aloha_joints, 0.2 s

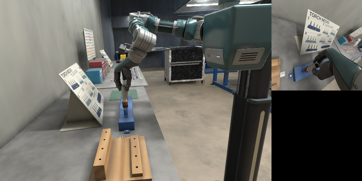R joints 103 22 -108 117 -111 101 -43, 477 -31 987, 1 0 -100, 72 -69 1, 16, tips 14 30 124, 24 61 125, 6 61 125, -10 43 56, -22 41 51. Torso joints 702. Base. Camera 471 667 1180, -6 -96 -29, -100 8 -5
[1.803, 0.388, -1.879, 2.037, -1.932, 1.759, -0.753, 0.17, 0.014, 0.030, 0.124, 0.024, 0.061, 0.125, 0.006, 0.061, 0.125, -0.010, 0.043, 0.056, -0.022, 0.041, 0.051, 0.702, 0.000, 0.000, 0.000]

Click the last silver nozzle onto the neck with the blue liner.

[1.799, 0.386, -1.881, 2.035, -1.937, 1.757, -0.754, 0.01, 0.017, 0.046, 0.119, 0.022, 0.053, 0.122, 0.006, 0.053, 0.121, -0.010, 0.043, 0.056, -0.022, 0.041, 0.051, 0.702, 0.000, 0.000, 0.000]
